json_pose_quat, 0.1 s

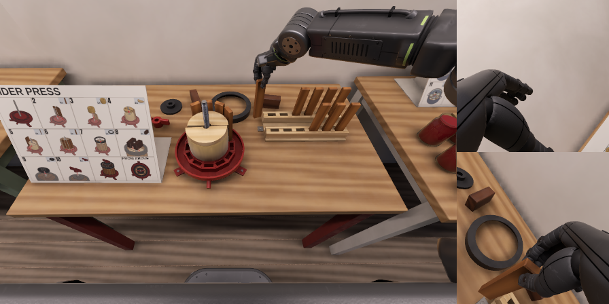R 644 -100 217, 0 -1 -100, 93 37 -1, 8, tips 13 31 105, 20 51 105, 6 51 105, -8 35 48, -18 35 43. L 451 405 419, 55 -27 -79, -71 34 -62, 81, tips 13 10 103, 18 -89 104, 3 -90 105, -11 -90 102, -24 -88 86. Base. Head 0 54. Camera 126 1 584, 58 0 -82, 0 -100 0
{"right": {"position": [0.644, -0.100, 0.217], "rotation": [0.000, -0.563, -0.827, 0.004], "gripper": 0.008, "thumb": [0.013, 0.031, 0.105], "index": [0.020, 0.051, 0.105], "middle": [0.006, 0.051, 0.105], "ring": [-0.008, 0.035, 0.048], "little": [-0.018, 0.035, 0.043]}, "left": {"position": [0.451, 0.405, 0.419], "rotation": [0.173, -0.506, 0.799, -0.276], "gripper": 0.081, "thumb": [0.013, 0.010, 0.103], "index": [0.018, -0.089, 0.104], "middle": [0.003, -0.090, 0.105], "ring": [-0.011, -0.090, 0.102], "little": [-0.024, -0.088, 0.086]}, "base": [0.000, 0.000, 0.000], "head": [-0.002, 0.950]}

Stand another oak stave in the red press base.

{"right": {"position": [0.642, -0.010, 0.225], "rotation": [-0.001, -0.465, -0.885, -0.001], "gripper": 0.000, "thumb": [0.014, 0.044, 0.100], "index": [0.019, 0.045, 0.104], "middle": [0.005, 0.045, 0.103], "ring": [-0.009, 0.035, 0.047]}, "left": {"rotation": [0.173, -0.505, 0.799, -0.276]}}
